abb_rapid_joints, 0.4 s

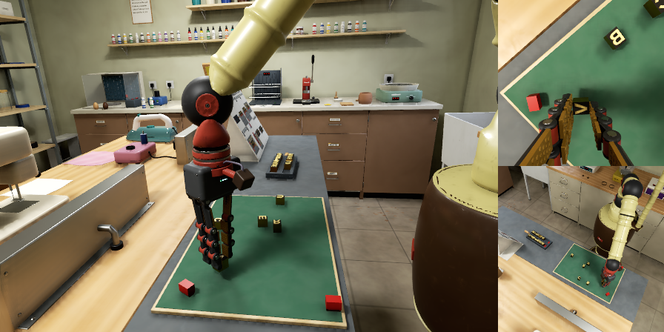R joints -34 23 33 82 0 42 51, 537 339 60, 0 0 -100, -31 -95 0, 23. Torso joints 255. Base. Camera 246 771 400, 43 -84 -32, -89 -45 -4
MoveAbsJ [-33.6,23.0,33.2,81.9,0.3,41.7,51.4], vmax, fine, tool0;
g_MoveTo 23.5;
Set_torso [255.2];
Set_base [0.0,0.0,0.0];

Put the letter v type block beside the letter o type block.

MoveAbsJ [-30.7,19.0,32.7,84.5,0.2,43.6,51.5], vmax, fine, tool0;
g_MoveTo 17.6;
